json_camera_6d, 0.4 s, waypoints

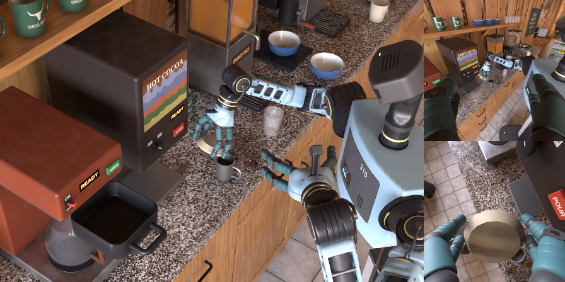R -8 8 1868, -35 83 43, -55 -56 62, 84, tips 19 -51 132, 19 49 132, -19 57 131, -19 -57 131. L 171 40 1240, -12 -43 90, 99 -6 10, 112, tips 19 66 131, 19 -66 131, -19 -66 131, -19 66 131. Camera 1547, 4 -73 -68
{"right": {"position": [-0.008, 0.008, 1.868], "rotation": [-0.759, 0.017, -0.651, -0.546, -0.560, 0.623], "gripper": 0.084, "thumb": [0.019, -0.051, 0.132], "index": [0.019, 0.049, 0.132], "middle": [-0.019, 0.057, 0.131], "ring": [-0.019, -0.057, 0.131]}, "left": {"position": [0.171, 0.040, 1.240], "rotation": [-0.009, -0.902, -0.431, 0.993, -0.059, 0.102], "gripper": 0.112, "thumb": [0.019, 0.066, 0.131], "index": [0.019, -0.066, 0.131], "middle": [-0.019, -0.066, 0.131], "ring": [-0.019, 0.066, 0.131]}}

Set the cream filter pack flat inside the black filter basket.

{"right": {"position": [-0.070, 0.038, 1.703], "rotation": [-0.829, -0.094, -0.551, -0.412, -0.563, 0.716], "gripper": 0.083, "thumb": [0.019, -0.052, 0.132], "index": [0.019, 0.049, 0.133], "middle": [-0.019, 0.049, 0.133], "ring": [-0.019, -0.050, 0.133]}, "left": {"position": [0.171, 0.040, 1.240], "rotation": [-0.008, -0.902, -0.432, 0.993, -0.058, 0.102], "gripper": 0.112, "thumb": [0.019, 0.066, 0.131], "index": [0.019, -0.066, 0.131], "middle": [-0.019, -0.066, 0.131], "ring": [-0.019, 0.066, 0.131]}}
